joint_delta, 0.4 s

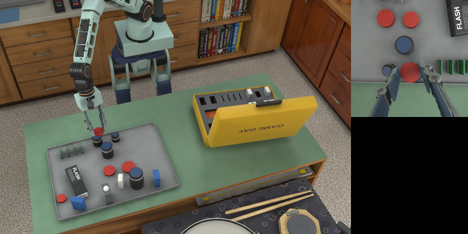R joints 49 44 17 84 1 44 -54, 553 -331 999, 26 7 -96, 27 -96 0, 42. Torso joints 431. Base. Camera 1698 -393 2294, -63 23 -74, 32 95 2

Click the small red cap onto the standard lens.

R514514500499496495477491
